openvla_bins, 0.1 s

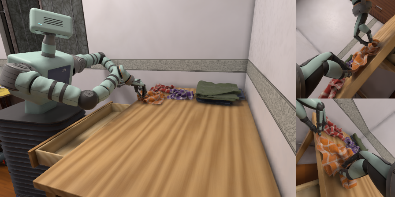R -39 -15 1158, 19 92 35, 94 -27 22, 0, tips 14 34 104, 19 46 106, 2 42 104. L -41 -60 1295, 60 79 -12, -59 54 60, 0, tips 12 -35 105, 18 -41 105, 3 -38 105. Base. Camera 1160, -4 -95 -31

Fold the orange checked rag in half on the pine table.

127 120 124 128 133 128 0 128 128 128 128 128 128 128 128 128 129 120 124 130 127 131 0 128 128 128 128 128 128 128 128 128 128 128 128
